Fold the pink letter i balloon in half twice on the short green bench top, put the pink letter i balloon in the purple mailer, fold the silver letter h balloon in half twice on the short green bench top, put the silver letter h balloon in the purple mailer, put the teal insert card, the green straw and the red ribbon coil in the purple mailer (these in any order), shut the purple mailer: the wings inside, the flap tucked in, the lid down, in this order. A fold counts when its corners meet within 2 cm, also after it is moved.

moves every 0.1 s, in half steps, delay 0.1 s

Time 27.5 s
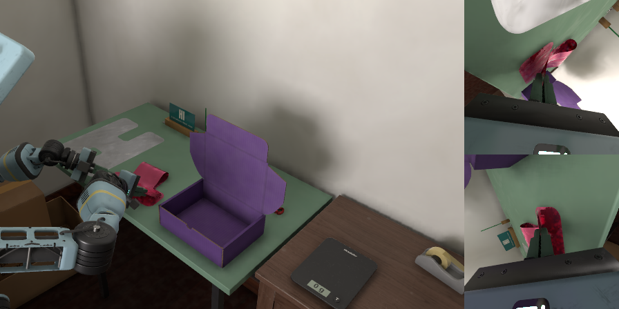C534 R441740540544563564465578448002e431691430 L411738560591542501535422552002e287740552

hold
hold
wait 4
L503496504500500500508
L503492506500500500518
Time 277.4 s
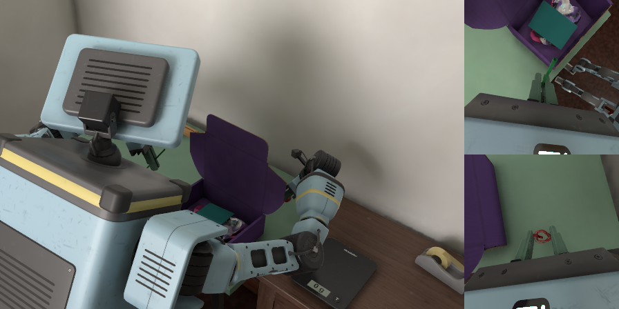C534 R562726524460584536567500574033e554699436 L454702524533594494480500402004e370689544

R575470431e529488457
R568472425e527492453
R555474420
R527474413498502499500
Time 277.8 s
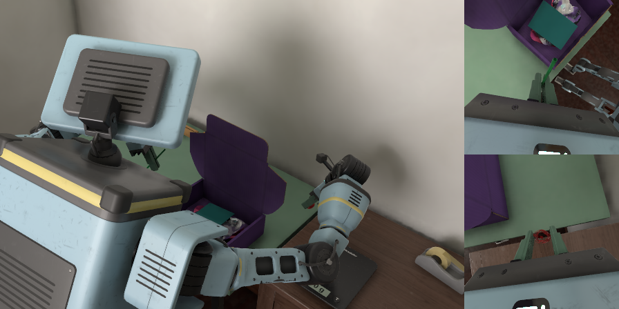C534 R575720509460584537567499574033e560697425 L454702524533594493480500402004e370689544

R497476406496504498500
R469478407496504498500
R449480412496504498500
R437484418495504497500
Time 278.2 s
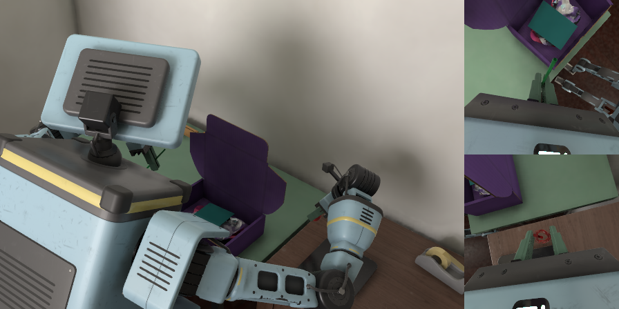C534 R570715489463586536569500572033e564699404 L454702524533594493480500402004e370689544

R433484420e500502414
R426486430496502498500
R417490439496504498500
R407496454496504498500
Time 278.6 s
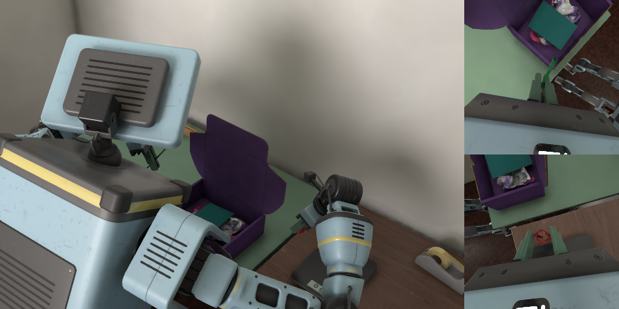C534 R551712472467588534571499570033e564698386 L454702524533594493480500402004e370689544

R400500471496504498500
R398502496496504498500
R399504520496504498500
R407506544496504498500
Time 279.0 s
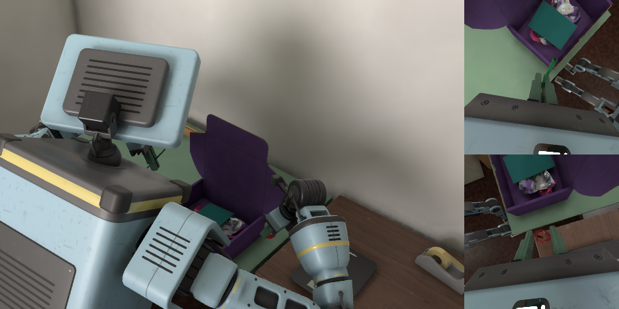C534 R529713473470590533573500568033e563700388 L454702524533594494480500402004e370689544

R415506559496504498500
R420506567496504498500e485522612
R421508569497504496500e484506609
R421508569497502496500e479500606
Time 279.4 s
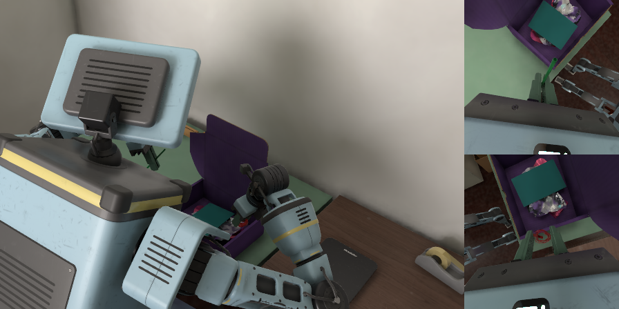C534 R514714486473591531575500566033e560705412 L454702524533594494480500402004e370689544

R422508568497502496500e477488601
R424510568497504496500e470490597
R428518564497504496500e459502587
R446536548
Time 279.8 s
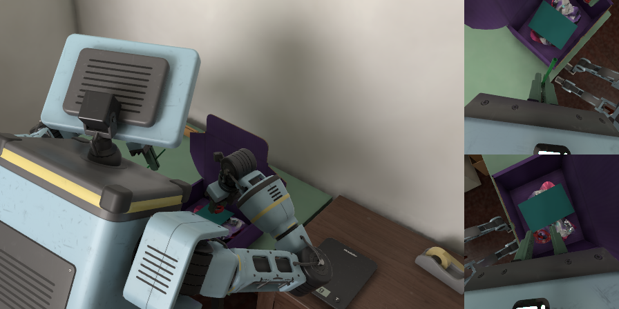C534 R497717501476593529577500564033e553704433 L454702524533594494480500402004e370689543

R467552528500502500500
R487562511
R496560503
R501546498
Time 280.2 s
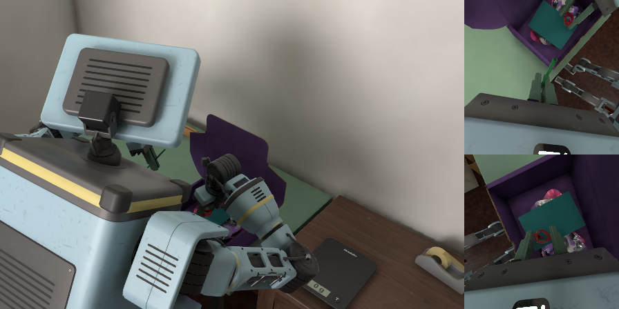C534 R493731504476593529577500563033e549710434 L454702524533594494480500402004e370689543

R501532498
R500518500
hold
hold
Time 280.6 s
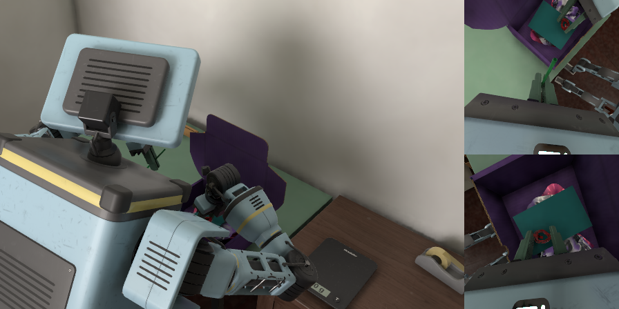C534 R493734504476593529577500563033e549712432 L454702524533594494480500402004e370689543

hold
R500506500
R500512500500500500522
hold
R500502500
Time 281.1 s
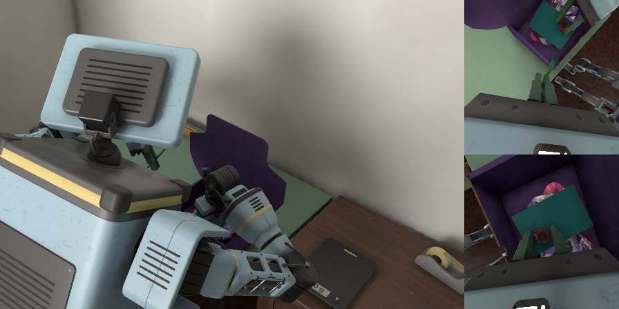C534 R493736504476593529577500563051e549712431 L454702524533594494480500402004e370689543

hold
R500498500500500500503
R500480500502500501500
R500458500504502502506
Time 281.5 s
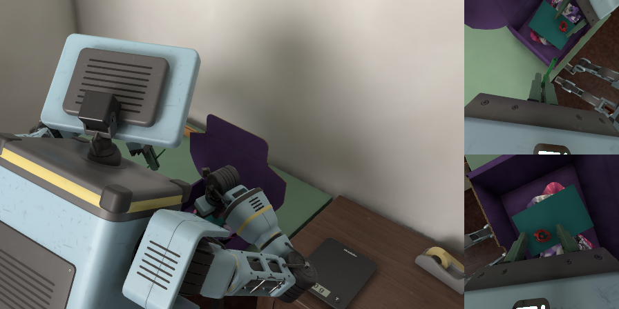C534 R493734504476592529577500563058e549712432 L454702524533594494480500402004e370689543

R505430498505504503500
R514414491506506505508
R536428469508506506500
R561454448508506506506
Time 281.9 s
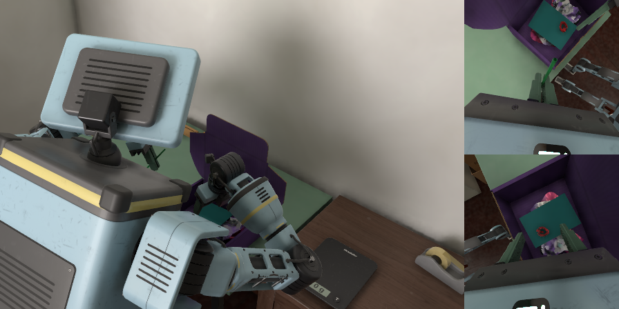C534 R496718501474590535580499560072e553706430 L454702524533594493480500402004e370689543

R574474435508504506500
R578486432506504505506
R578492432506506505500
R580492433506506505506
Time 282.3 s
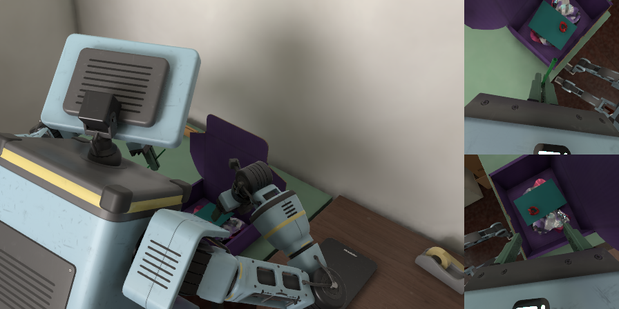C534 R515714485472586542583499557089e563702405 L454702524533594493480500402004e370689543

R581492432506504505500
R580492433508504506506
R583490440508504506500
R589486445506506505506
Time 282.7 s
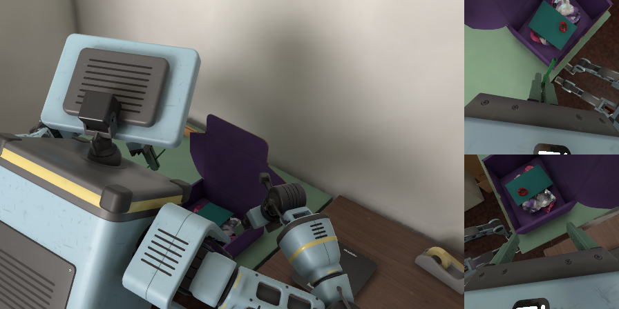C534 R531712472470583547584500554096e565688375 L454702524533594494480500402004e370689543

R587484455506506505500
R581482466506504505506
R585478472505504503500e478366459
R591476473507504504500e478416473
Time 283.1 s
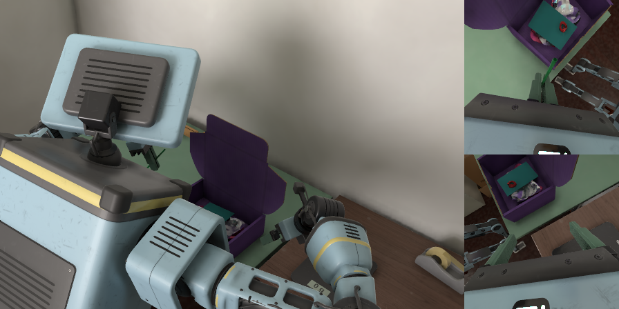C534 R550707464469580552586500551108e561658359 L454702524533594494480500402004e370689543

R582478477507504504500e484458483
R561484482505504503500e491484491
R534492491e496494495
R511498497
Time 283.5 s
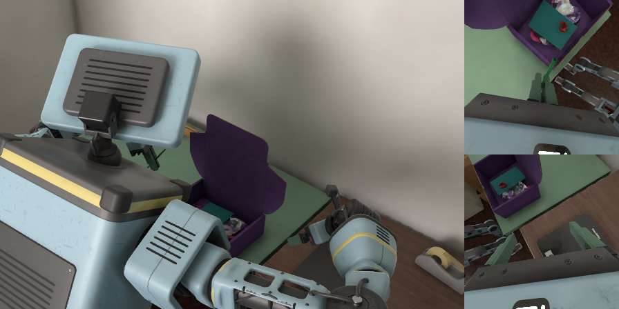C534 R564704461469576556587500549108e558653356 L454702524533594494480500402004e370689544

R501500498
hold
R500500500
B500501494
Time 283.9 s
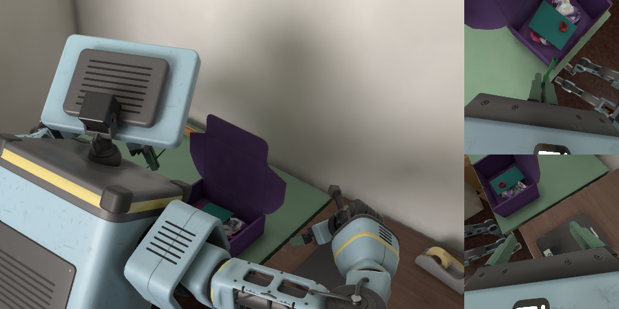C534 R564704460469577556587500549108e558652356 L454702524533594494480500402004e370689544

B500504479
B499507462
B499508452
B499508454
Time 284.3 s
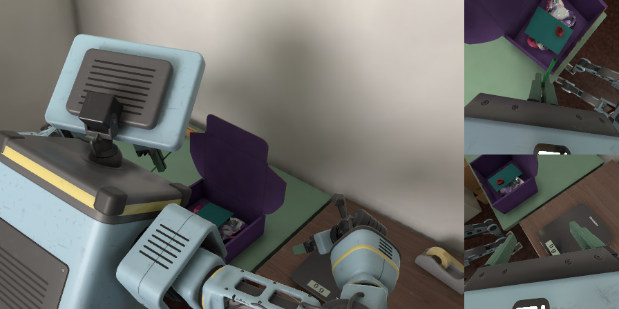C534 R565704448475577559592500540108e550652344 L462702521532594490471500404004e381689549

B499506466
B500503485
hold
hold
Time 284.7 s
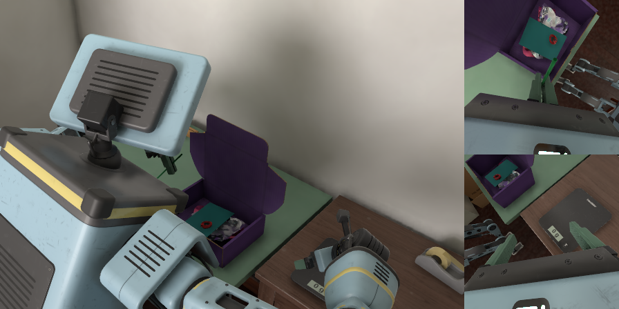C534 R565704440478577560594500534108e543652338 L467702520532594488465500406004e387689553

hold
hold
L511506497503502504500e514486503
L524514492506504510500e534476504
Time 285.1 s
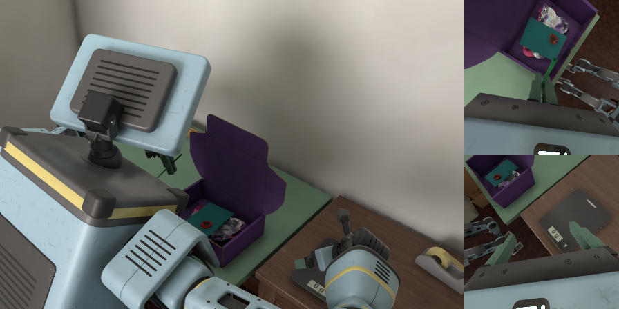C534 R565704440478577560594500534108e544652338 L469703519530595489464501407004e388688553

L541522485509508518500e563472501
L553530480510510523500e583462496
L561534478511510526500e596450489
L565536480513510527500e597444483
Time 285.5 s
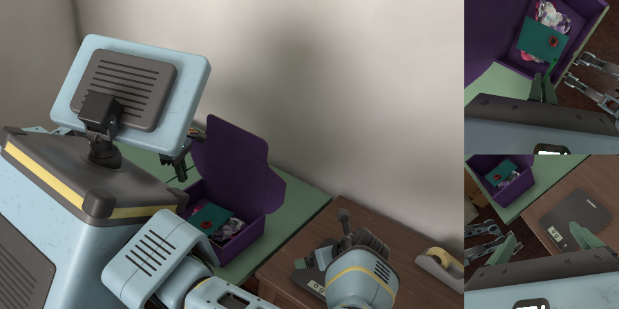C534 R565704440478577560594500534108e544652338 L479709516514599495458501409004e405679552

L565536480513512527500e601450471
L563534479513512527500e605458458
L560538480515512528500e604464448
L553542480513512527500e592470444
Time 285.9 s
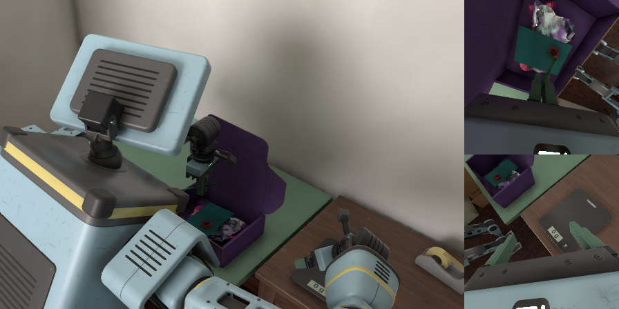C534 R565704440478577560594500534108e544652338 L492717511492600505450501413004e428670543

L541546481508506515500e566484456
L531550484503502504500e534506475
L520552488
L514550490
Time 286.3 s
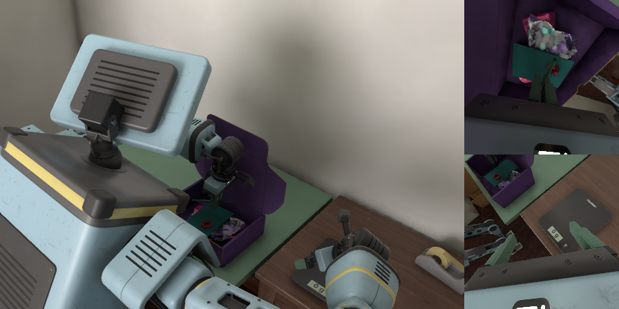C534 R565704440478577560594500534108e544652338 L500727508485598509448500415004e438670536

L511540492
L508528493
L504514497
hold
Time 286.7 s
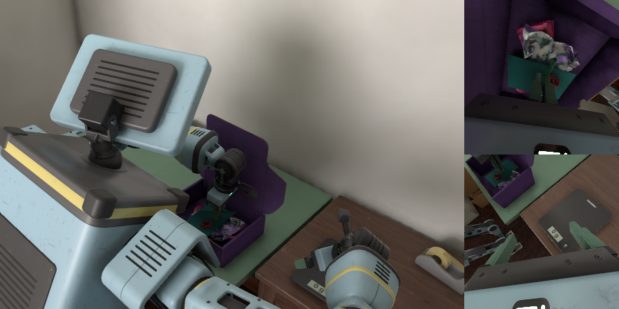C534 R565704440478577560594500534108e544652338 L502734507485598509448500415004e440674534

hold
R498496517505496503500 L500500500500500500518
R495490536511494508500 L501498498500500500517
R491486556519490512500 L501486498498498495500
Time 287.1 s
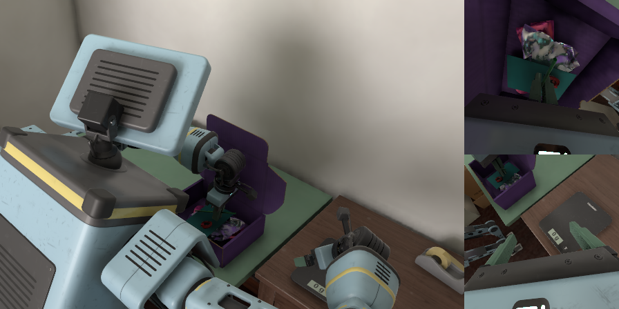C534 R565702443475573563593501537108e546658339 L501734506485598509448500415004e440674534

R487482572526486516500 L500470496496496487514
R487478581528484519500 L501450494493492478500
R489476582527484518500 L501434489490490472500
R486476583527484517500 L500426491490488468500
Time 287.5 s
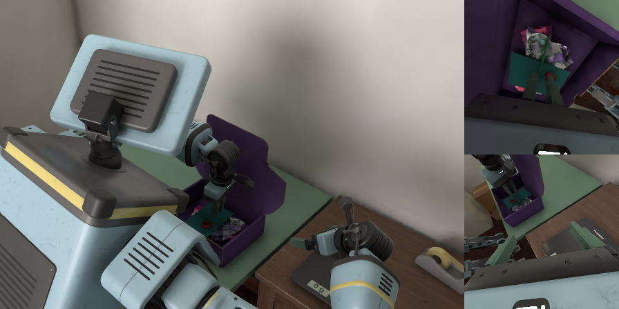C534 R563698460458556572588504548108e553687353 L502724505500600504452503412018e433670540

R484476582529484517500 L499424493488488467496
R485476580528484519500 L499424497488488467500
R486474578528484519500 L497424501490488468500
R486474578528484519500 L495426509490488468500
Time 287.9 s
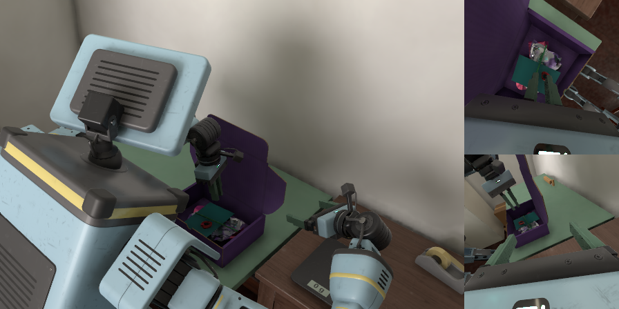C534 R560693477443532575581505559108e555701373 L501707504525597497462507408014e422666547

R487474577529486517500 L494428515488490467495
R490476576527486517500 L492428520488490467500
R490476571525486517500 L491430527490488468500
R490480558522488514500 L491430531491488466500e431492520
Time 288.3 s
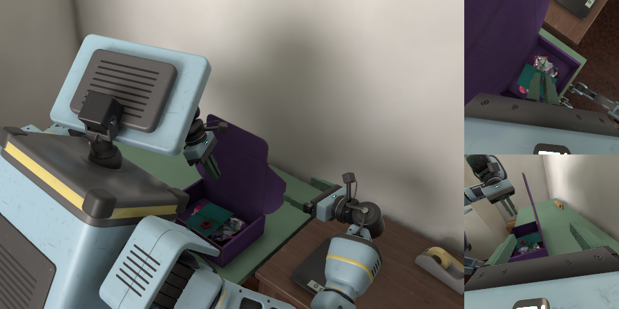C534 R557687495430506572572501570108e553707394 L499689509552585492473508404009e409665552

R493488539515492510500 L488430532491488466500e430496518
R497494519 L487426534488488467500
R500498504502500501500 L487428534488490467503
L487428534490490468503
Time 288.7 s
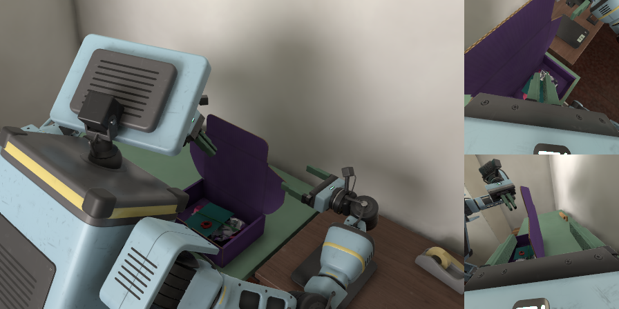C534 R557685499429500570570500571108e552708402 L496673516573568491483505402012e394665555

L489428535490488468491
L497436537490488468500
L506446541490490468500
L531460557493494478500
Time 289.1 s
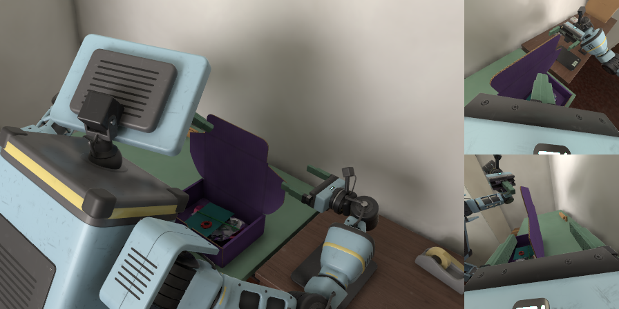C534 R556685499429500570570500571108e552708402 L497660525587548492491500400000e385668556

L555476572e525494500
L570488573e548494498
L569498567e549500496
L547514547500498500500
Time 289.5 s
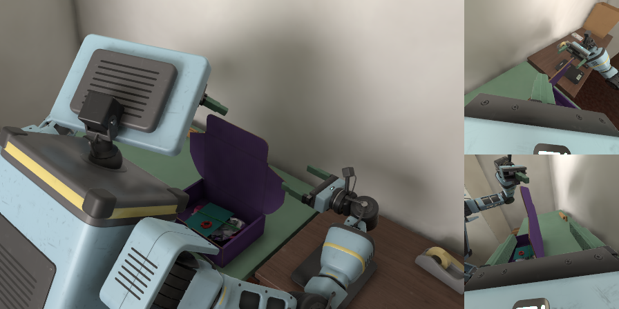C534 R557686499429500570570500571108e552708402 L510657538588547492491500400000e393668555

L525522526
L511520510
hold
hold
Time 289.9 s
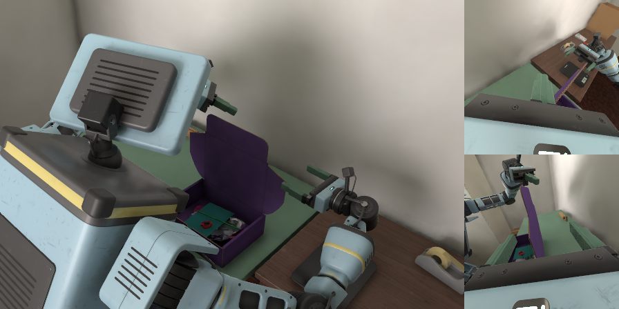C534 R557686499429500570570500571108e552708402 L513660542588547493492500400000e395669555

hold
L494502495
L489504487
L481508476499502497500
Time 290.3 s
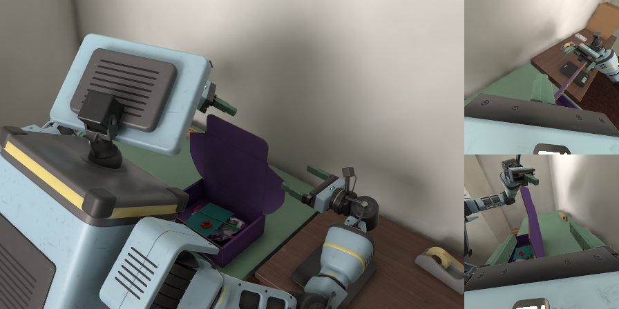C534 R557686499429500570570500571108e552708402 L512661541588547493492500400000e394669555

L475512469
L473514466499502497500
L472512463500502496500
L470516462501502494500
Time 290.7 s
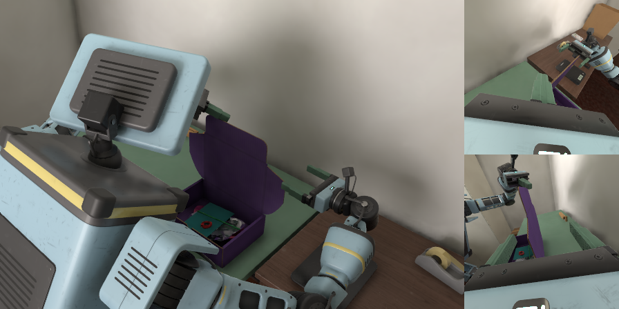C534 R557685499429500570570500571108e552708402 L506663533590544492491500400000e388672555

L472518463499504493500
L474520464498504487500
L476524465498506483500
L478530468498508478500
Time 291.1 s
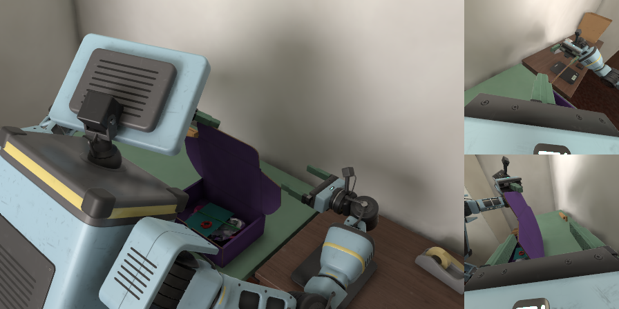C534 R556685499429500570570500571108e552708402 L499664525594533489488500401000e380677555

L481538472497508476500e454548489
L485548476495508475500e454554485
L489556483494508477500e461558480
L493550487496508478500e467552481
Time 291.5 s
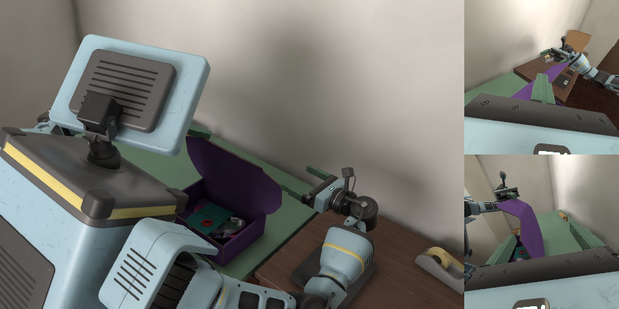C534 R556685499429500570570500571108e552708401 L495671520597513482482500402000e371688552

L492544489497508480500
L495536493498506487500
L498524499499504493500
L500504500498504499500
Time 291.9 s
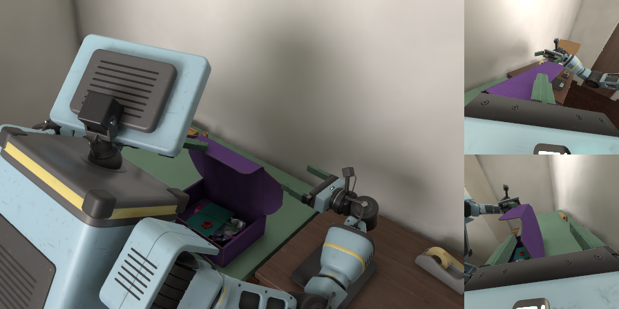C534 R557685499429500570570500571108e552708402 L493677517597502477477500403000e366694549

L498484499500504504500
R500500500 L494462495502504505500
L493446492503504508500
L497428496503506511500
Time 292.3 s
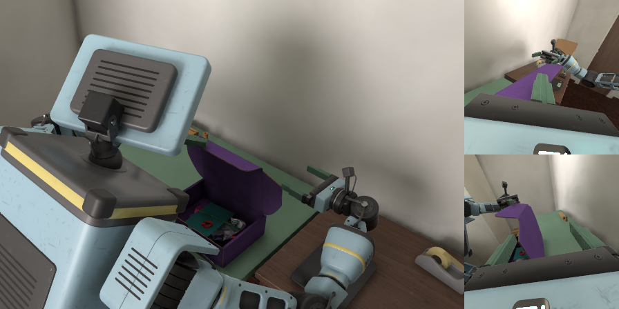C534 R557685499429500570570500571108e552708402 L492668516596508473473500404000e367686551

L498420504503508511500
L480440521503508508500e489462503
L457464539500510504500e463504492
L437482555498510499500e444530482
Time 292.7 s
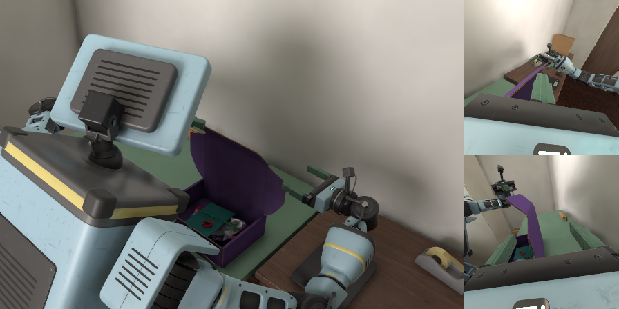C534 R557685499429500570570500571108e552708401 L488657521594513468468500405000e365678552

L426496565497512496500e439536475
L424506568498514495500
L427514570497514494534
L452532574497514494500
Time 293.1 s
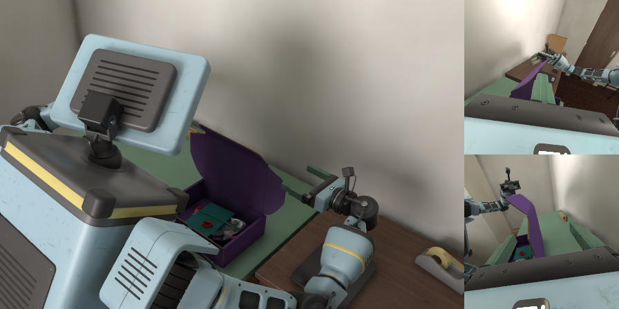C534 R556685499429500570570500571108e552708401 L470658538590508458458499409006e352685547

L485554576497514494540
L514572573497514494540
L527578568498512495540
L531578566497512496540
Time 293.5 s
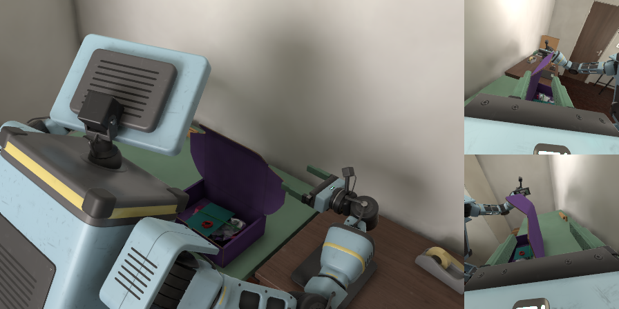C534 R557686499429500570570500571108e552708401 L473673553586503449449500414064e360697546

L530574563497512496540
L526562550497508496539
L519544537499506497500
L509524521
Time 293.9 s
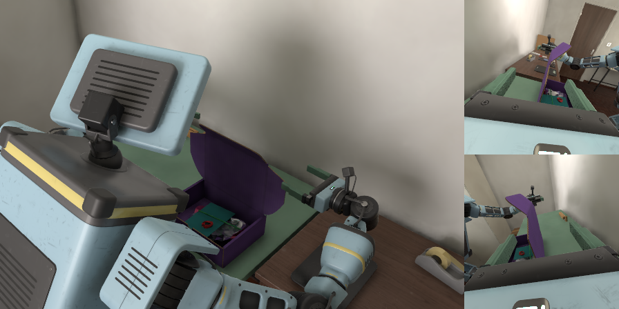C534 R557685499429500570570500571108e552708401 L478685563582500443443500418110e373703547

L503508506500500500500
L502502501
hold
hold
hold
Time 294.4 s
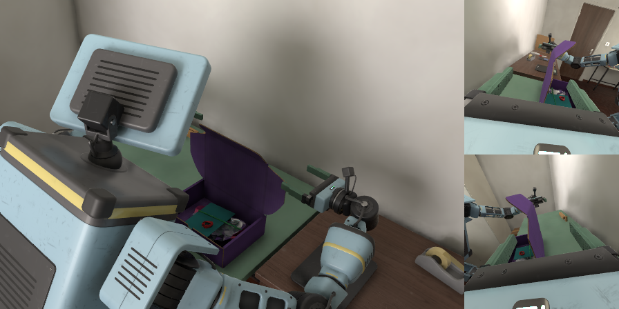C534 R557685499429500570570500571108e552708401 L478685564582500443443500418110e374703547

hold
L499500502
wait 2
R488500510 L512500490
R472500519 L527500478
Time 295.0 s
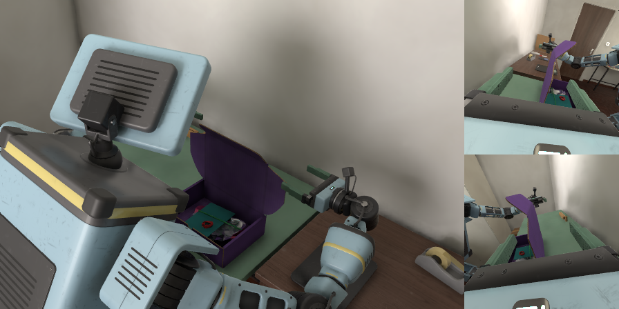C534 R556685499429500570570500571108e552708402 L478685564582500443443500418110e375703547

R453500534500502500500 L546500463500502500500
R439500543 L558500454
R434500544500502500500 L564500447500502500500
R436500536500504500500 L558500445500504500500
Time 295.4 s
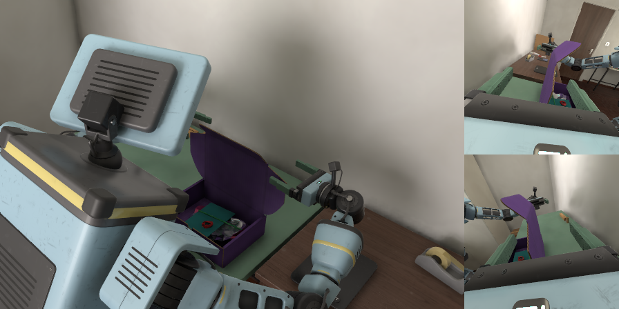C534 R545685507429500571571500571108e549711405 L489685555582500442442500418110e381706546

R444500516 L533500450
R454500494 L506500454
R458500485 L493500458
R459500483 L490500459e472502497
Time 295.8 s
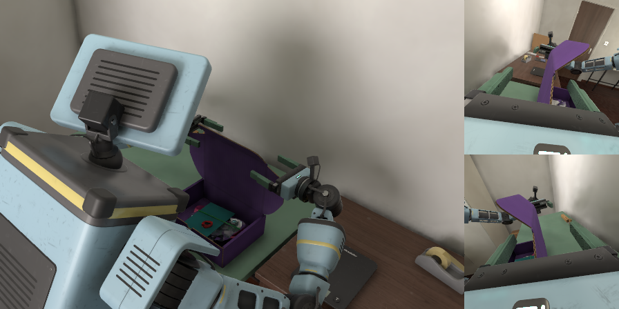C534 R534685509431500572572500569108e548715402 L494685544581500441441500419110e381707545

R454500485502498501500 L494498452
R450500488 L496498448
R456502486 L492500451
R458500485 L492500455
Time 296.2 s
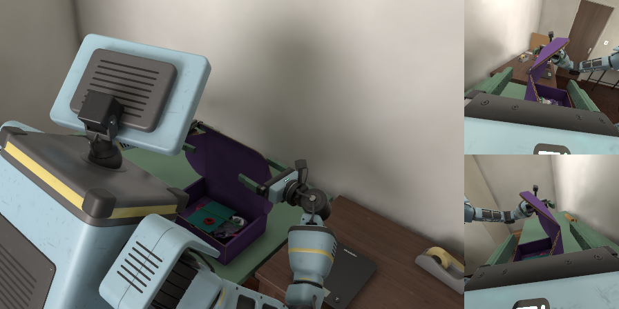C534 R524685505430500572572500570108e547717398 L491685534581500441441500419110e376708544

R459500497 L503500456
R460500511 L516500461
R460500520 L527500466
R465500524 L529500470
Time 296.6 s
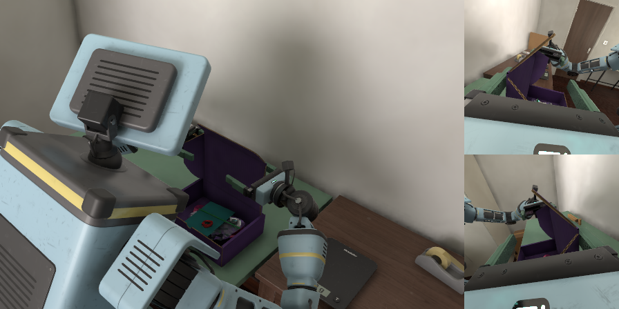C534 R517685506431500572572500569108e545718398 L493685527581500441441500419110e376709544

R471500521 L525498474
R479500514 L516500481
R483504502 L505506482
R483512489 L492512480
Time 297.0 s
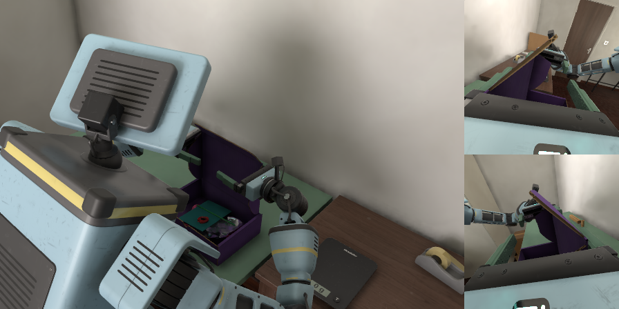C534 R511686509430500572572500570108e545719401 L497685522581500441441500419110e379710544

R481522476 L480522474
R474528468e494512461 L474530468
R470534466e491516457 L471536465
R472540467e485520459 L473542466
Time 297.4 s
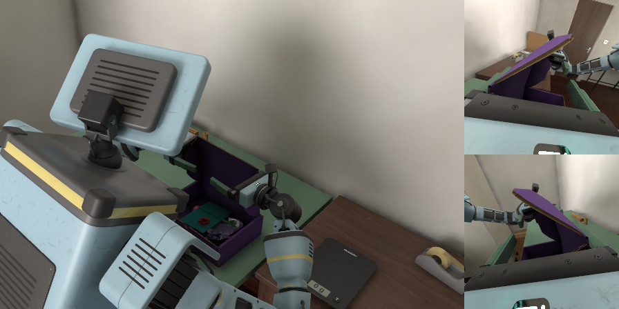C534 R506692503430500572572500570108e543722393 L492691515581500441441501419110e372712541

R475544471e482522461 L474548468
R477548475 L478552473
R482550479 L483552476
R485548485 L485552481
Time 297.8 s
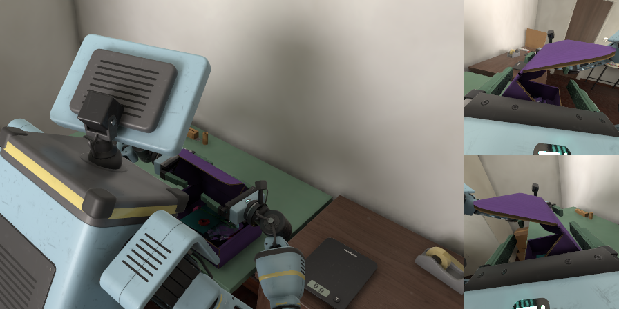C534 R501700497430500572572499570108e539726385 L487700510581500441441501419110e366717537

R489540490 L491546486
R494530495 L497534492
R497518501 L499522497
hold
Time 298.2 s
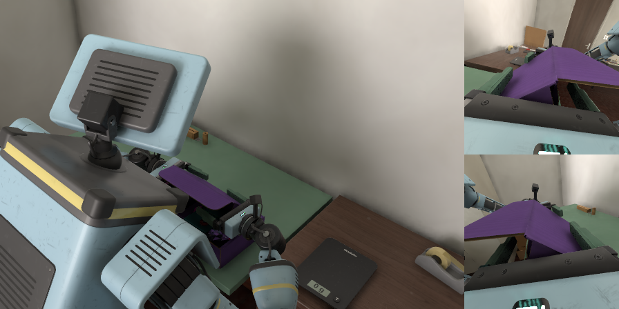C534 R499708494430500572572498570108e536729381 L485707507581500441441502419110e363720533

hold
hold
R510498498 L504504500
R522494489499500502497
